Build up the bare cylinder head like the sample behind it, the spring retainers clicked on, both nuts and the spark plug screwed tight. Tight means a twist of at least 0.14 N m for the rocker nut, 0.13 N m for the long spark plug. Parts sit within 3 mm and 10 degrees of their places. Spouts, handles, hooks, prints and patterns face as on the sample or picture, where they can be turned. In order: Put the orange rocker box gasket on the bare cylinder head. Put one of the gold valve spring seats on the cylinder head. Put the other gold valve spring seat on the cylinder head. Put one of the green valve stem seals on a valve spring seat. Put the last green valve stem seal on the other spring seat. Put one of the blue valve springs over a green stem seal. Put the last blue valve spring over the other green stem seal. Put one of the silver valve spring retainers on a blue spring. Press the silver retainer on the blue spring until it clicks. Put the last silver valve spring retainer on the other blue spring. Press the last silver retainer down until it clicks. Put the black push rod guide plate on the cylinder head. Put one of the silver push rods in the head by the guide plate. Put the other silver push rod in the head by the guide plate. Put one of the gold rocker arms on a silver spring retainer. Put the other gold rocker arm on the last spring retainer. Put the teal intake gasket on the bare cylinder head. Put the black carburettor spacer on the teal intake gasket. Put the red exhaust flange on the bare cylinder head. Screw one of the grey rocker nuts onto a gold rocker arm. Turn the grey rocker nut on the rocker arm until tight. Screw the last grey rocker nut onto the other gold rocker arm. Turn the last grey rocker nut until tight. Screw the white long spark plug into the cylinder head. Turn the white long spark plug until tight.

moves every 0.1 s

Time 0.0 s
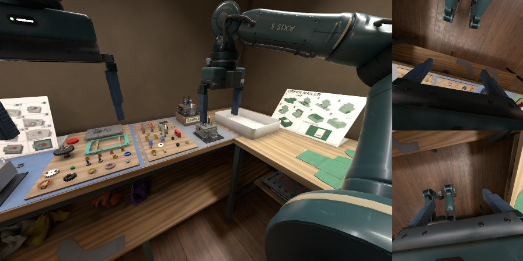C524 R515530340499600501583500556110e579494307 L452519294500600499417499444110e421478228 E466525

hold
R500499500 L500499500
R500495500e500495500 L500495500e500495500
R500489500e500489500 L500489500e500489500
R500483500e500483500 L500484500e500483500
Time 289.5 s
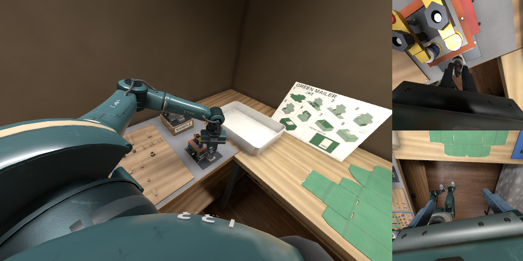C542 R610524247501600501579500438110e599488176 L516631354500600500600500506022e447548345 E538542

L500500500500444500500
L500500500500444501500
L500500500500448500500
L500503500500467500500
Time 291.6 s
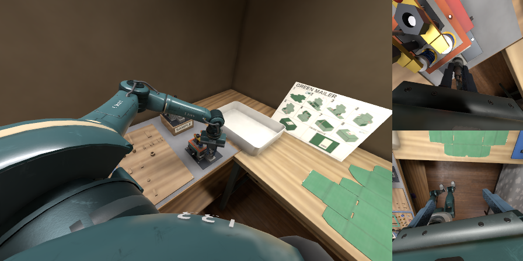C542 R610524247501600501579500438110e599488176 L516634354499600500597501476020e448549346 E538542

L501501501500557500500
L501501501500557500500
L501501501500557500500e503495501
L501501501500557500500
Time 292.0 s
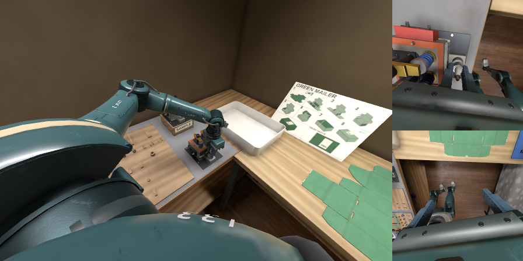C542 R610524247501600501579500438110e599488176 L516634354499600500550500413020e448548346 E538542

L501501501500557500500
L501501501500557500500
L501501500500556500500
L501501500500553500500
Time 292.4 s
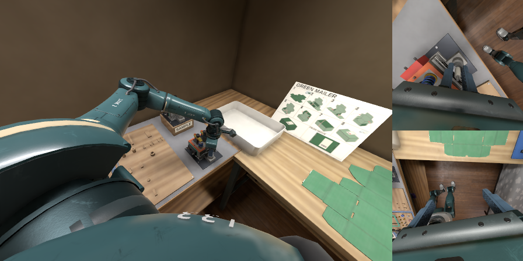C542 R610524247500600501579500438110e599488176 L516633354500600500463500407021e448547346 E538542

L501501500500535501500
L500501501500516501500
hold
hold
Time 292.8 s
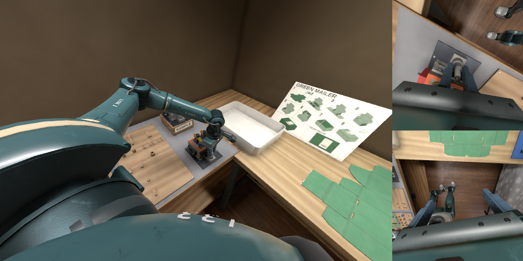C542 R610524247500600501579500438110e599488176 L517633353499600500437499422022e449547346 E538542

L500500501500501500510
L500500501500501500505
hold
hold
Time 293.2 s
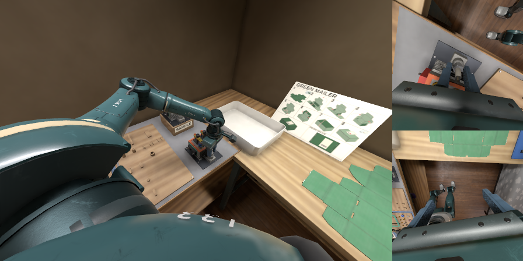C542 R610524247500600501579500438110e599488176 L517633354499600500437499423027e449547346 E538542

hold
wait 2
L500494500
L499486500
L499472500
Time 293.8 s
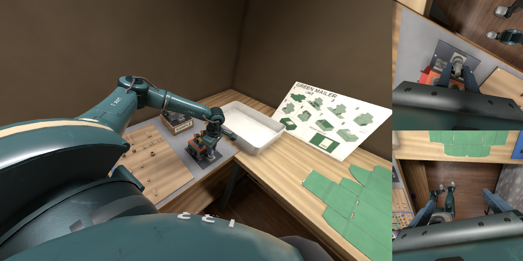C542 R610524247500600501579500438110e599488176 L516630354499600500436499423027e448546346 E538542

L496462500500498500540e489480500
L482461501500490500540
L465468502500481500540
L453473503500475500540
